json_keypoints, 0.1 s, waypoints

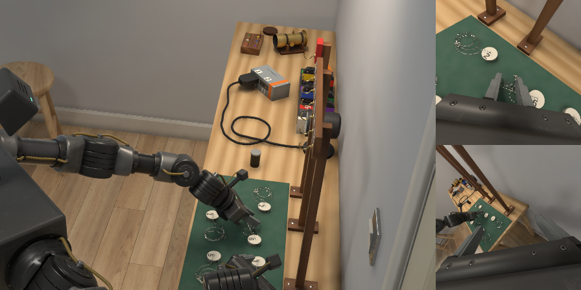R 502 -340 999, 81 24 -54, 12 -96 -24, 110. L 798 33 751, 67 -20 -71, -29 -96 0, 30. Camera -297 -1083 2112, 53 62 -58, 79 -61 6
{"right": {"points": [405.3, -367.8, 1064.5, 494.1, -276.9, 1014.7, 510.1, -402.3, 984.1]}, "left": {"points": [717.5, 57.0, 836.0, 790.9, 8.9, 750.6, 805.5, 56.5, 750.8]}}

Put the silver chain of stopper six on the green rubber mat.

{"right": {"points": [405.2, -368.6, 1065.1, 494.1, -277.7, 1015.4, 510.0, -403.0, 984.7]}, "left": {"points": [721.2, 54.9, 853.8, 780.0, 11.0, 755.6, 794.6, 58.5, 755.7]}}
